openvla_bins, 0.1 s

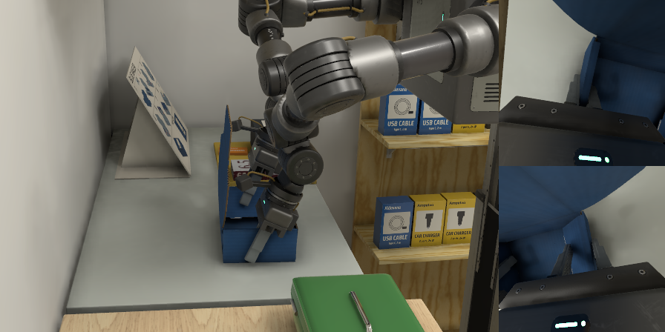R -10 66 1553, -42 88 21, -7 -27 96, 37. L 4 169 1370, -43 86 27, -7 -33 94, 9. Camera 1515, 1 -94 -33

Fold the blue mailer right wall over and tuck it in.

128 133 130 132 128 128 84 128 128 128 128 128 128 0
